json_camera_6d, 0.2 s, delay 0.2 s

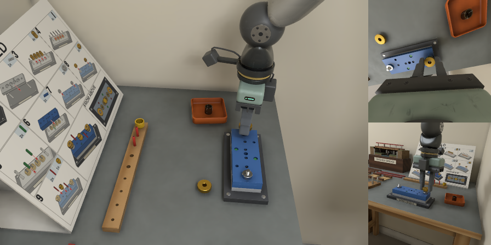R 132 3 718, -1 76 64, 24 -62 74, 27. Base. Camera 532, 0 -77 -64
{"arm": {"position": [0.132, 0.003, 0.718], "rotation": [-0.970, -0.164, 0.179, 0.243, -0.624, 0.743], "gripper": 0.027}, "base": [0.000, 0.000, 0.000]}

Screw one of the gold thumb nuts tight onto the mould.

{"arm": {"position": [0.133, 0.003, 0.717], "rotation": [-0.387, -0.597, 0.702, 0.922, -0.247, 0.298], "gripper": 0.000}, "base": [0.000, 0.000, 0.000]}
